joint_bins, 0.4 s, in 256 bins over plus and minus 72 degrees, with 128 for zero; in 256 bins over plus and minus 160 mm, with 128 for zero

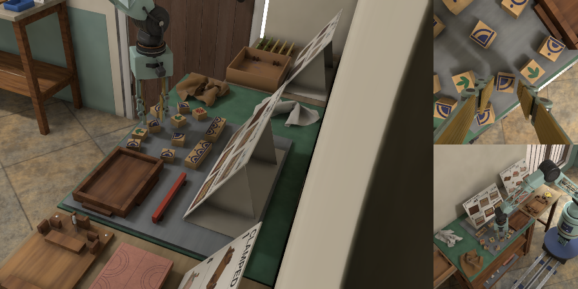R joints 25 41 94 0 45 -68, 774 -353 894, 0 0 -100, -67 74 0, 52. Torso joints 40. Base. Camera -201 -897 1645, 75 24 -61, 35 -93 7

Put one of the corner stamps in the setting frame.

128 130 129 128 126 128 75 128 128 128 128
